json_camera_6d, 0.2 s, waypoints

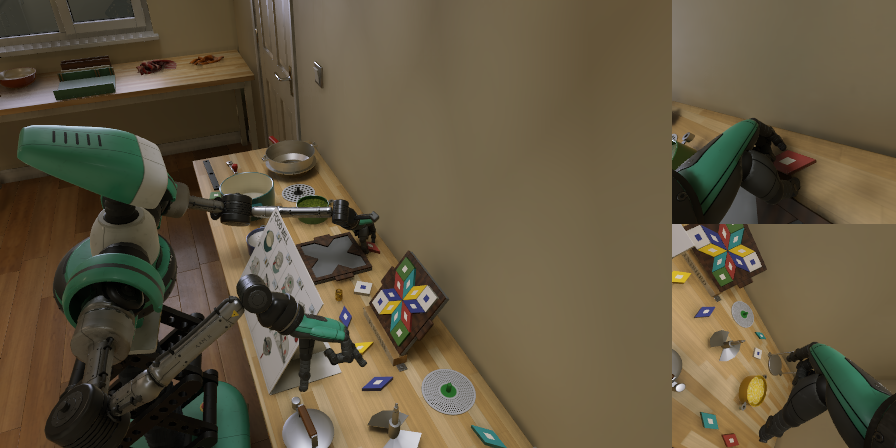R -4 270 908, 22 96 19, 90 -27 34, 72, tips 15 -12 123, 15 106 124, 6 43 74, -10 40 66, -21 39 60. L 115 71 1697, 24 84 49, -40 54 -74, 29, tips 15 -16 124, 15 -77 125, 6 -44 74, -10 -40 66, -22 -39 59. Base. Camera 1073, -2 -81 -59
{"right": {"position": [-0.004, 0.270, 0.908], "rotation": [-0.374, -0.102, 0.922, 0.902, -0.272, 0.335], "gripper": 0.072, "thumb": [0.015, -0.012, 0.123], "index": [0.015, 0.106, 0.124], "middle": [0.006, 0.043, 0.074], "ring": [-0.010, 0.040, 0.066], "little": [-0.021, 0.039, 0.060]}, "left": {"position": [0.115, 0.071, 1.697], "rotation": [0.883, 0.025, -0.468, -0.405, 0.543, -0.736], "gripper": 0.029, "thumb": [0.015, -0.016, 0.124], "index": [0.015, -0.077, 0.125], "middle": [0.006, -0.044, 0.074], "ring": [-0.010, -0.040, 0.066], "little": [-0.022, -0.039, 0.059]}, "base": [0.000, 0.000, 0.000]}

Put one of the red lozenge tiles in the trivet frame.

{"right": {"position": [-0.004, 0.269, 0.908], "rotation": [-0.373, -0.095, 0.923, 0.902, -0.271, 0.336], "gripper": 0.071, "thumb": [0.015, -0.012, 0.123], "index": [0.016, 0.106, 0.124], "middle": [0.006, 0.043, 0.074], "ring": [-0.010, 0.040, 0.066], "little": [-0.021, 0.040, 0.061]}, "left": {"position": [0.115, 0.070, 1.697], "rotation": [0.883, 0.025, -0.468, -0.405, 0.543, -0.736], "gripper": 0.024, "thumb": [0.015, -0.021, 0.124], "index": [0.015, -0.071, 0.125], "middle": [0.006, -0.044, 0.074], "ring": [-0.010, -0.040, 0.065], "little": [-0.022, -0.039, 0.059]}, "base": [0.000, 0.000, 0.000]}
